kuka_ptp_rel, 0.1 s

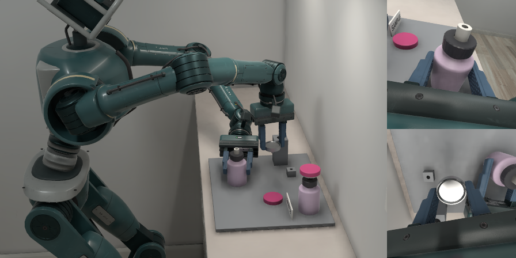R joints 114 14 -124 74 -60 72 125, 541 -86 121, 1 -1 -100, -97 -24 -1, 44. L joints 78 23 -109 84 1 32 -111, 441 -108 56, -13 -96 -26, -99 13 0, 53. Torso joints 344. Base. Camera 362 -1681 928, -2 90 -43, 100 0 -4

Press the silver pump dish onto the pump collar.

R: PTP_REL {A1 2.61, A2 2.37, A3 0.39, A4 5.39, A5 -0.07, A6 0.13, A7 1.15}
R: GRIP(34.2)
L: GRIP(43.6)
